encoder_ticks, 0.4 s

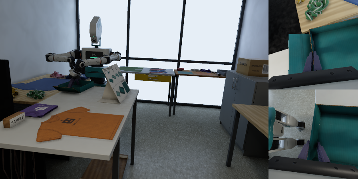R joints 81 48 -86 123 -87 77 -8, 346 -102 25, -9 28 -96, 98 -13 -13, 32. L joints 88 -6 -93 31 -70 69 -66, 623 -84 33, 6 -42 -90, -98 13 -13, 5. Torso joints 336. Base. Camera 2278 708 480, -96 -11 -24, -12 99 4
2974,2594,1070,3446,1062,2923,1957,32,3044,1983,987,2406,1251,2829,1296,5,336,0,0,2048

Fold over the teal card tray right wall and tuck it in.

2973,2594,1070,3454,1064,2925,1967,21,3044,1986,986,2414,1248,2822,1301,4,336,0,0,2048
